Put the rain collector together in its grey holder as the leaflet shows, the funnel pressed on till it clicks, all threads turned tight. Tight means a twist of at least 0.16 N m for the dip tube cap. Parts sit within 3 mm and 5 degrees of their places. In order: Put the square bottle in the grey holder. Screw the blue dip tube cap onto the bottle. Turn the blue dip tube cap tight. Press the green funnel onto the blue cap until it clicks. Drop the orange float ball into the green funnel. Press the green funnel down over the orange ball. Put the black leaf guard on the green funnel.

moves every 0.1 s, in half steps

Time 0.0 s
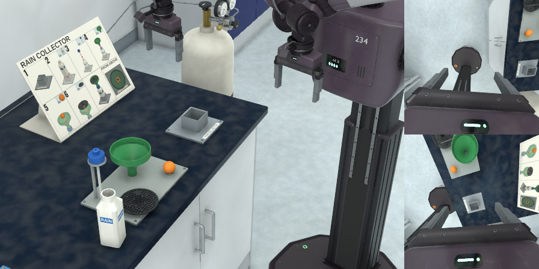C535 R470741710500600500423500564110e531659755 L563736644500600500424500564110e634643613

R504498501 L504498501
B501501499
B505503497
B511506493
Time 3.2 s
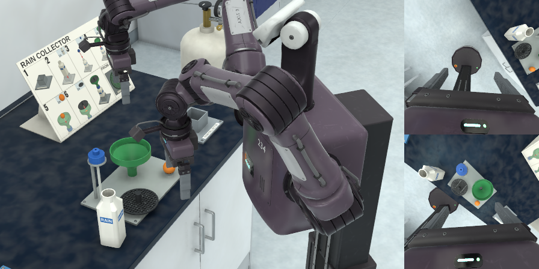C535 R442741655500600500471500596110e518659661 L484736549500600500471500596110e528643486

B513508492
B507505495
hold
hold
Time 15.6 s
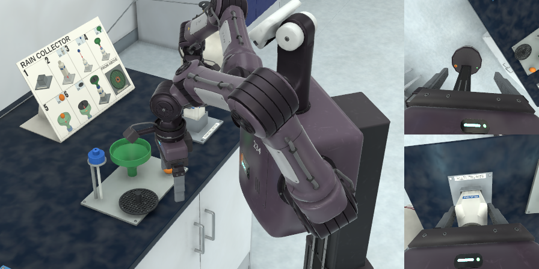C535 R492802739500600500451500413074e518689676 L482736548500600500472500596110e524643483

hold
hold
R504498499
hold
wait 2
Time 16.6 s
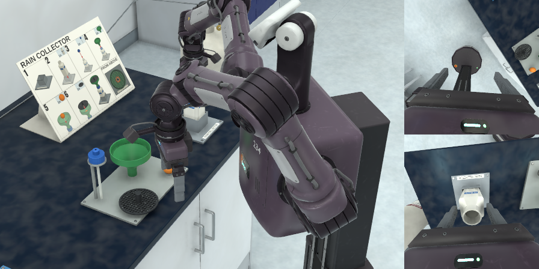C535 R493790739500600500451500413070e520681673 L482736548500600500472500596110e524643483

R487404478500498500500
R470422455500494500500
R454454432498490500500
R444484417498486500500
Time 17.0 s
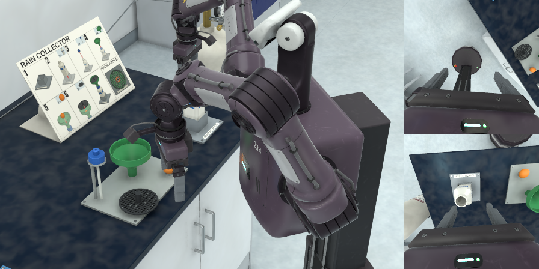C535 R486773730500600501455500411070e522668666 L482736548500600500472500596110e524643483

R441498410500486500500
R439498410500486500500
R441496410498486500500e495490491
R441496410498488502500
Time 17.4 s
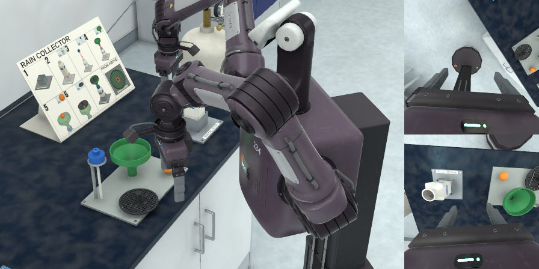C535 R473773711501600500465501406070e522663662 L482736548500600500472500596110e524644483

R439498410500488502500
R439498410500486500500
R439498410498486500500
R439498410498486500500
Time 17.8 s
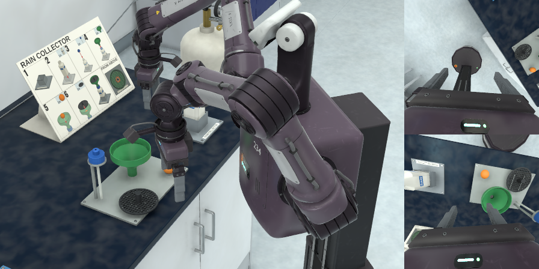C535 R459773691500600500475500403070e518662661 L482736548500600500472500596110e524644483

R441496410500486500500
R441496410500486500500
R441496410500486502500
R439498412500488502500
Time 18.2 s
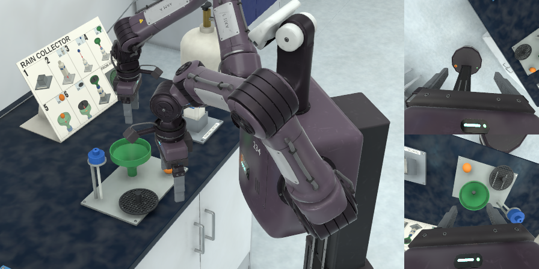C535 R447772674501600500484501401070e511663661 L482736548500600500472500596110e524644483

R439498412500488500500
R441498410498486500500
R441496412498486500500
R444496417500488502500
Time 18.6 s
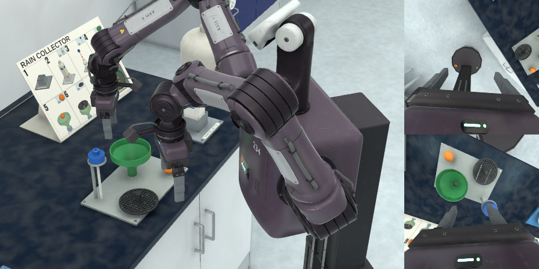C535 R431772652501600500495500400070e498666658 L482736548500600500472500596110e524644483

R456496431500490502500
R467496448500492502500
R484496471
hold
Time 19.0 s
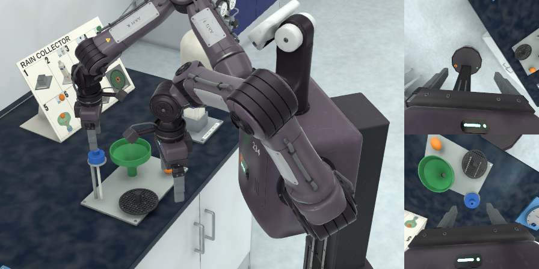C535 R423772640500600501501501400070e490666653 L482736548500600500472500596110e524643483

hold
hold
hold
hold
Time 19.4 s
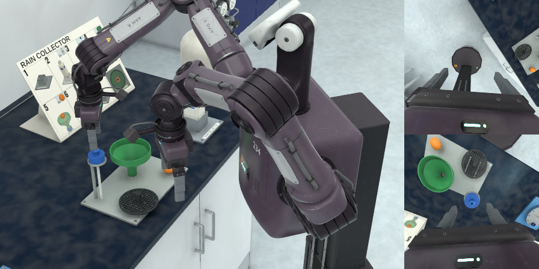C535 R424772641500600500501500400070e491666654 L482736548500600500472500596110e524643483

R502524498
R502548498
R502554500
R500546500
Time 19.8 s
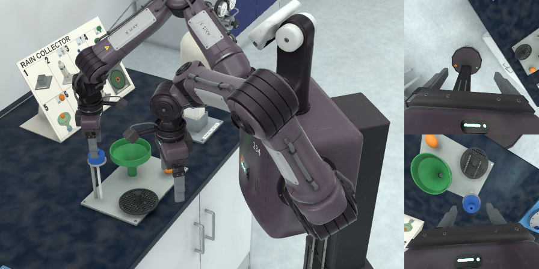C535 R423780640500600500501500400070e487670654 L482736548500600500472500596110e524644483

R502538498
R505526497
R505512497
hold
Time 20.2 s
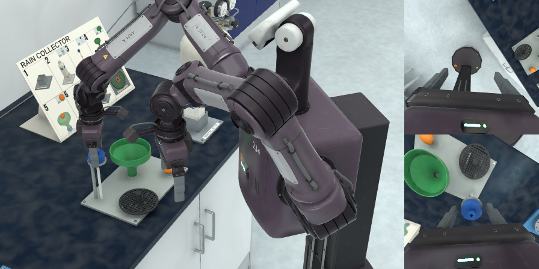C535 R423787640500600500501500400070e485673655 L482736548500600500472500596110e524643483

hold
R502498500
R502498500500500500469
hold
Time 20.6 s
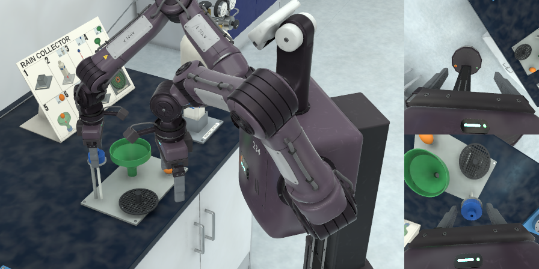C535 R423787641500600500501500400070e485673655 L482736548500600500472500596110e524644483

hold
hold
hold
hold
hold
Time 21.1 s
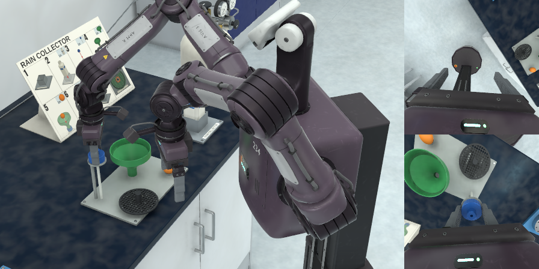C535 R423787641500600500501500400046e485673655 L482736548500600500472500596110e524644483

hold
R502492498500498500500
R502464498500494500492
R504432499500490500500
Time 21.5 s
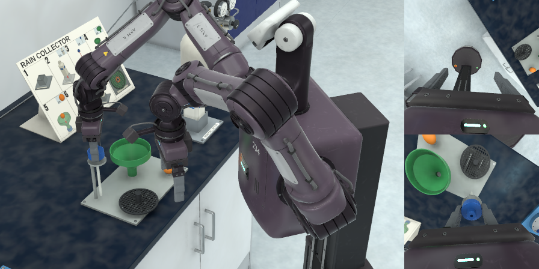C535 R423782641500600500504500400046e486672654 L482736548500600500472500596110e524644483

R505408497500486500500
R504394499500484500500
R502388498500482500500
R504390501500482498500e526468486
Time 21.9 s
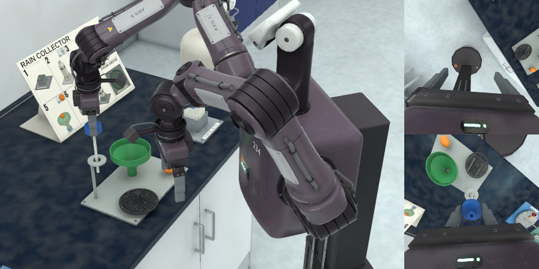C535 R423759640499600500517500401046e494661651 L482736548500600500472500596110e524644483

R507392505500482498500e523482495
R512400514500482498500e526476492
R532426541500480500500e537476494
R552456567500480500500
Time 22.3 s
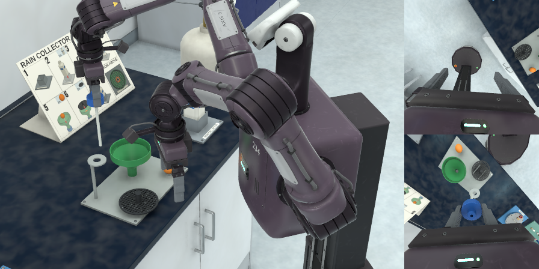C535 R428741647500600500531500405046e502656651 L482736548500600500472500596110e524643483

R564480583500482500500
R567494589502482498500
R568498587502482498500
R564498587500484500500e544506515
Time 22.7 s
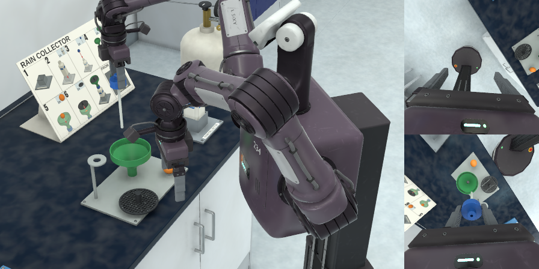C535 R442739667500600500544500410046e515655654 L482736548500600500472500596110e524644483

R564498585500484500500e541512521
R566500587502482500500e535506511
R568498587502482498500
R568498587502482498500
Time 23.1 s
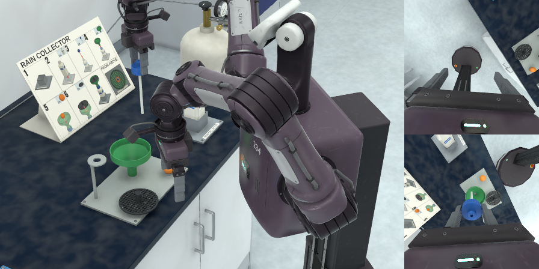C535 R455739687500600500555500417046e524656656 L482736548500600500472500596110e524643483

R566496587502482500500e516504504
R564498587500484500500e512514512
R566498587500484500500e503508509
R566498587500482500500e493502503
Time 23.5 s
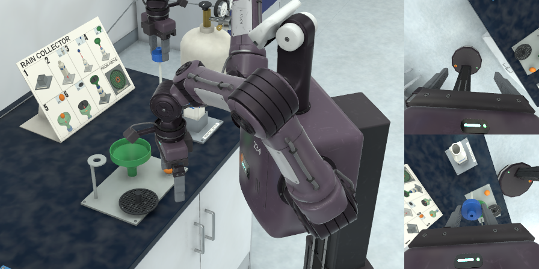C535 R469739706500600499566500425046e528657657 L482736548500600500472500596110e524643483

R566498587502482500500
R566498585502484500500
R566498585502484500500
R566498585502482498500
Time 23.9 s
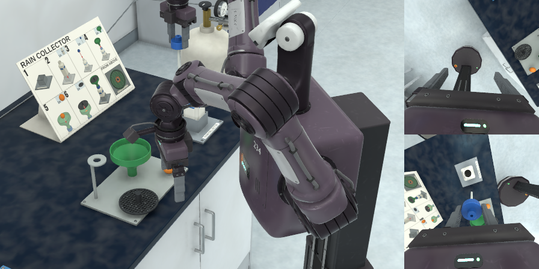C535 R483739726500600500575500434046e525658658 L482736548500600500472500596110e524643483

R561500580502482498500e462518512
R552506571500486500500e466518513
R537516546500492500500e478516513
R521522521502496500500e493512509
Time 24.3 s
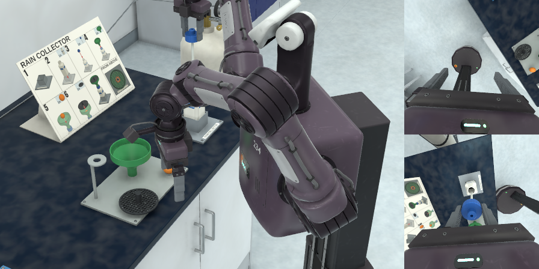C535 R492742739500600499581499441046e519661661 L482736548500600500472500596110e524643483

R508516503
hold
R503498496
hold
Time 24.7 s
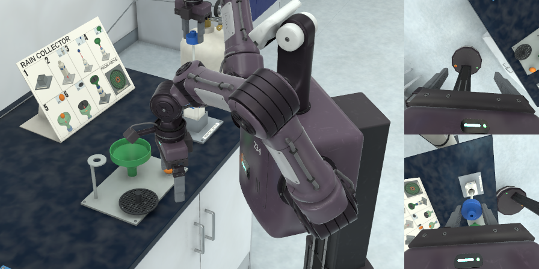C535 R493744739500600500581500441046e519661661 L482736548500600500472500596110e524644483

hold
hold
R502524498
R502550498e496514512
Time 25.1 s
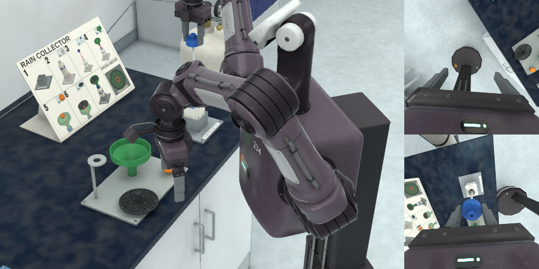C535 R492748740500600500581500441046e519662662 L482736548500600500472500596110e524644483

R502574498e496520516
R504588499
R502594498
R502592498
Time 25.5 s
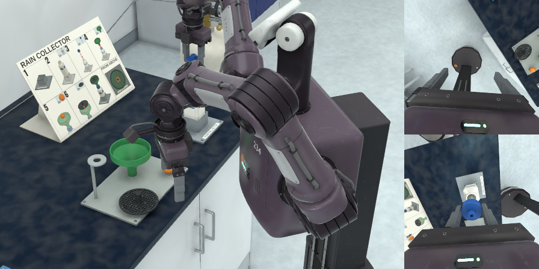C535 R492767740500600500581500441046e519668666 L482736548500600500472500596110e524644483

R503580496
R505564497
R503544496
R502528498
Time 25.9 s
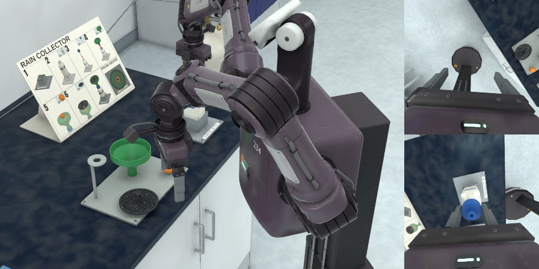C535 R492781739500600500581500441046e519675670 L482736548500600500472500596110e524644483

R502518498
R504514499
R504512499
R502510498
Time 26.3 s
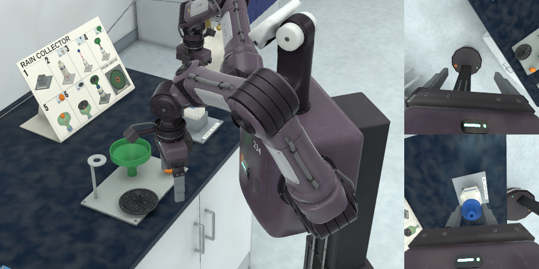C535 R493784740500600500581500441046e519677671 L482736548500600500472500596110e524644483

hold
hold
hold
R502502498500544500500
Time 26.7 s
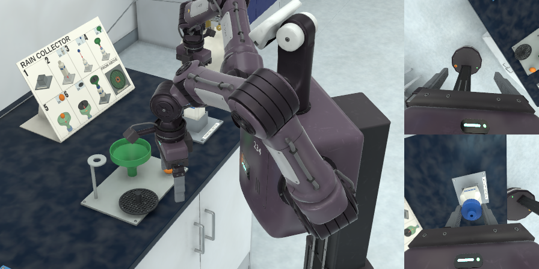C535 R493784740500600500578500438046e519678671 L482736548500600500472500596110e524644483

R502504498500588500500
R502504498500602500500e520528513
R502502498500604500500
R502502498500606500500
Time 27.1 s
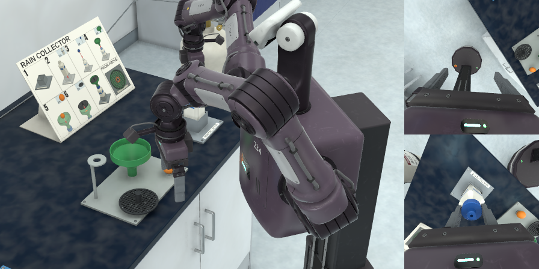C535 R493784739500600500513500401046e523682673 L482736548500600500472500596110e524643483

R502504500500606500500
R502504498502604500500
R502504498502604500500
R502502500500606500500e511536510
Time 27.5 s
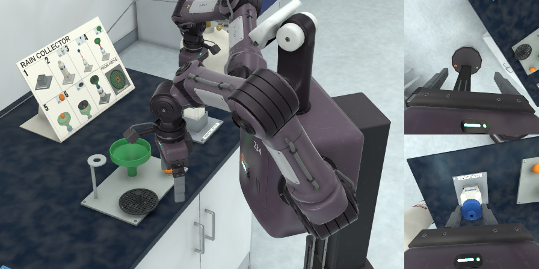C535 R493784739500600500439500421046e526687675 L482736548500600500472500596110e524643483

R502502500500606500500
R502502500502604500500
R504502501502604500500
R504502501502606500500
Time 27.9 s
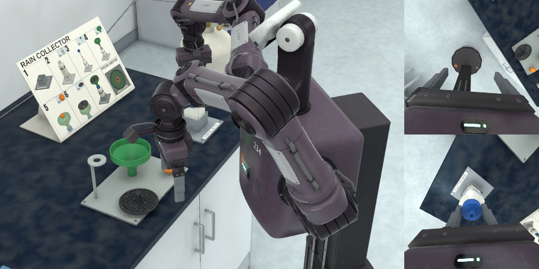C535 R492784739500600500401500488046e529693677 L482736548500600500472500596110e524644483

R504502501500606500500
R504502501500606500500e493510503
R504502501500604498500
R504502501502604498500e496504501
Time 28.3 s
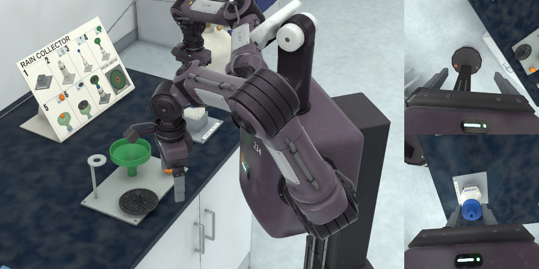C535 R492784739500600499421500562046e529695677 L482736548500600500472500596110e524644483

R504502499502606498500e498498500
R504502499502606500500e496500501
R506502501500606500500e494504501
R506502501500606500500e494504501
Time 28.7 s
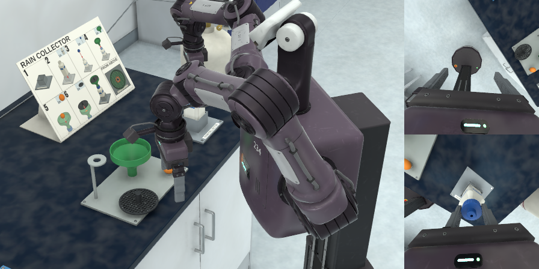C535 R492785739500600499489501599046e529695677 L482736548500600500472500596110e524644483

R504502499500604500500e496504501
R504502499502604498500e496502501
R504502499500606498500e496502499
R506502499500606500500e496506501
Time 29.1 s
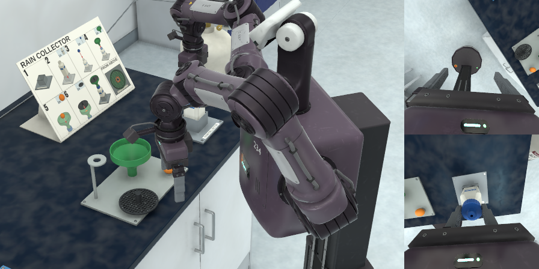C535 R492785739500600500563500578046e529695677 L482736548500600500472500596110e524643483

R506502499500606500500e494502501
R504502499500606500500e494502501
R504502499500604500500
R504502499500604500500
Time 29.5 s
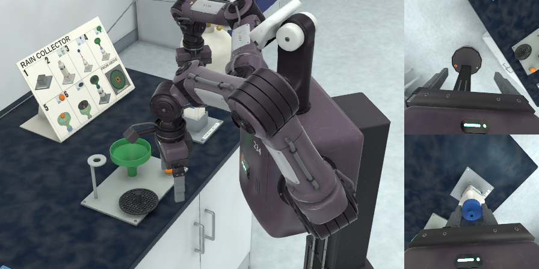C535 R492785740500600500599500511046e530696677 L482736548500600500472500596110e524643483

R504502499500606500500
R504502499500606500500
R504502499500598498500
R504502499500562498500
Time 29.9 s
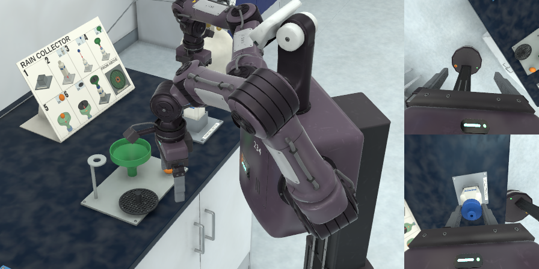C535 R492785740500600500581500442046e530700678 L482736548500600500472500596110e524643483

hold
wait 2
R502498498500500500500
hold
hold
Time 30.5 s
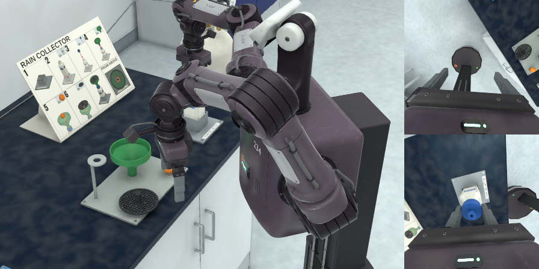C535 R492785740500600499579500439046e530701678 L482736548500600500472500596110e524644483

hold
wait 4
R502498498500500500510
R502498498500500500509
hold
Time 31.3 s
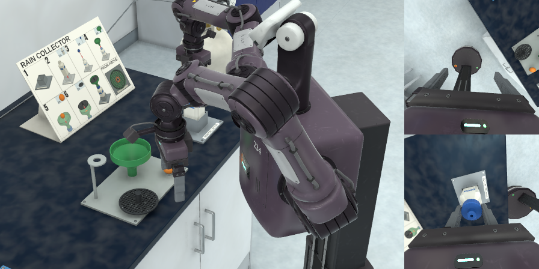C535 R492785740500600499579500439046e530701678 L482736548500600500472500596110e524643483

hold
R503498496502490500500
R505500497502452500500e492482499
R505500497500416500500
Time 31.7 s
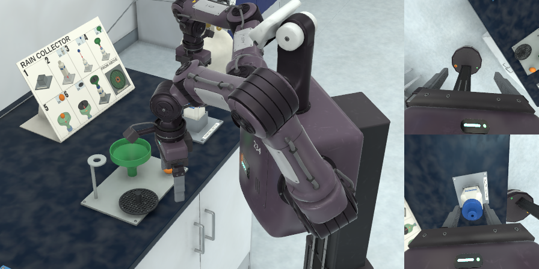C535 R492785740500600500588500452055e531699678 L482736548500600500472500596110e524643483

R505500497500400500500
R502498498500396500500
R502498498500396500500
R502498498500396502500
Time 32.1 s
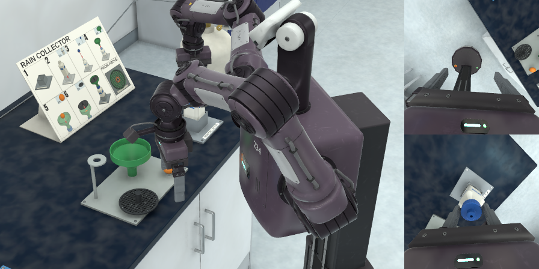C535 R492785740500600500596500527055e529694677 L482736548500600500472500596110e524643483

R504498499500396502500
R504498499500396500500
R503498496500396500500
R501498496500396500500
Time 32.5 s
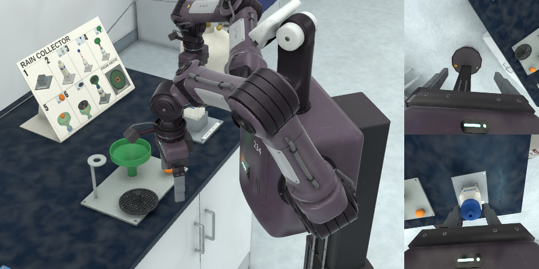C535 R493785740500600499548500588055e527689676 L482736548500600500472500596110e524643483

R502498498502396500500
R504498499502398500500
R504498499500398500500
R502498498500396500500
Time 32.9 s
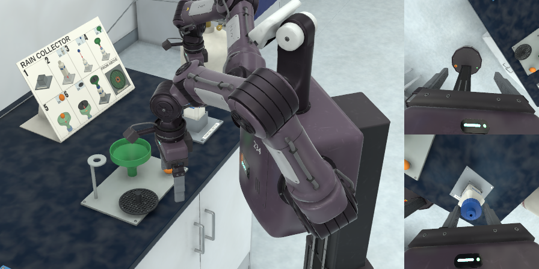C535 R493785740501600500471500596055e524683674 L482736548500600500472500596110e524643483

R502498498500396502500
R502498498500396502500
R502498498500396500500
R502498498500396500500
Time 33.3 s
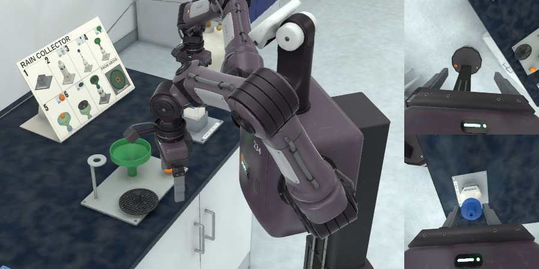C535 R493785740500600500411501546055e519679672 L482736548500600500472500596110e524643483

R502498498500396500500
R502498498500398502500
R503498496500398502500
R504498499502396500500
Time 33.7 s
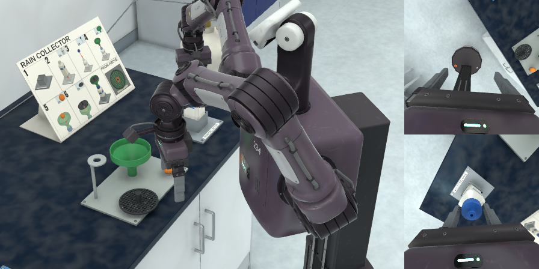C535 R492785740500600500405500469055e514676670 L482736548500600500472500596110e524643483

R504498499500396500500
R502498498500396502500
R502498498500396502500
R502498498500398500500
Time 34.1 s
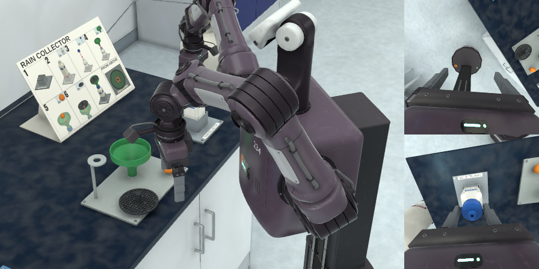C535 R493785740500600500456500410055e509676668 L482736548500600500472500596110e524643483

R502498498500398500500
R502498498500396500500
R502498498500396502500
R502498498500398502500
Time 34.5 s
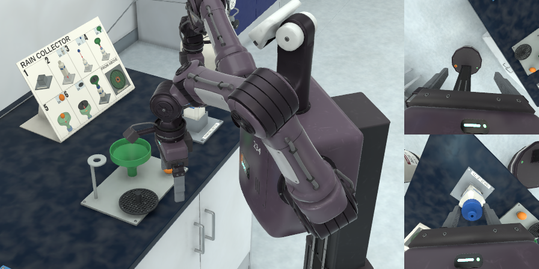C535 R492785740500600500533500406055e503677667 L482736548500600500472500596110e524643483

R504498499500398500500
R504498499500396500500
R502498498500396500500
R502498498500406500500
